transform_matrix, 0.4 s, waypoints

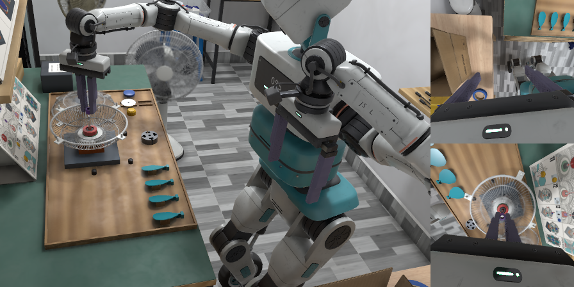R 561 -318 169, -1 0 -100, 76 -65 -1, 16. L 281 279 307, 0 0 -100, 0 -100 0, 128. Base. Camera 788 803 865, -42 -70 -58, -89 45 10
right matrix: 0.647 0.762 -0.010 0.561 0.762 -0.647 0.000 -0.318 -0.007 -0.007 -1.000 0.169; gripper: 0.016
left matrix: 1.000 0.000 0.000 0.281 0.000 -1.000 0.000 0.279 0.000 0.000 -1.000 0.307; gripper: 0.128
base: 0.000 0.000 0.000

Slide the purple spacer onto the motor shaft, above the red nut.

right matrix: 0.647 0.762 -0.010 0.562 0.762 -0.647 0.000 -0.319 -0.007 -0.008 -1.000 0.161; gripper: 0.000
